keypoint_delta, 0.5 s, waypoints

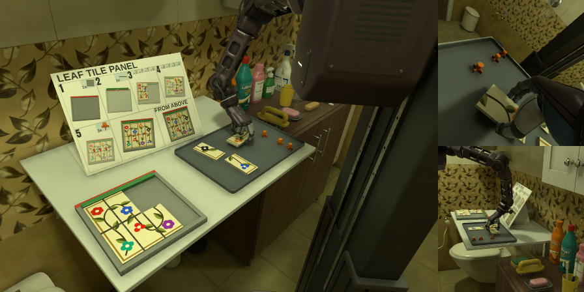R 107 547 897, 0 100 0, 77 0 -64, 45, tips 13 10 104, 20 68 105, 5 68 105, -8 34 48, -18 35 43. Base. Camera 577, 3 55 83, 100 -5 0

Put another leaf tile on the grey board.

R484466480513498497483500508t501516498i499491499m501492498r500501499l501499500 B500500500
